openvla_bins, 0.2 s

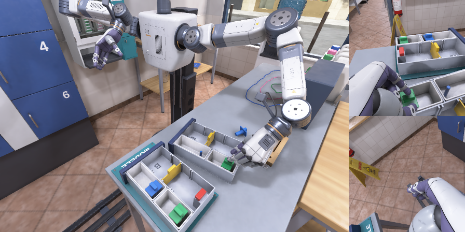R -273 -234 700, 28 92 -26, -93 33 17, 96, tips 15 -12 123, 21 106 124, 4 106 125, -13 107 122, -28 104 102. L 192 131 564, -43 48 76, 56 -52 65, 7, tips 15 -31 124, 15 -63 126, 7 -43 74, -10 -40 66, -21 -39 59. Base. Camera 1424, -1 -78 -62

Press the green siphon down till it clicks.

128 128 128 128 128 128 255 128 128 128 128 128 128 128 128 128 128 128 128 128 128 128 128 130 131 125 130 126 19 128 128 128 128 128 128 128 128 128 128 128 128 128 128 128 128 128 128
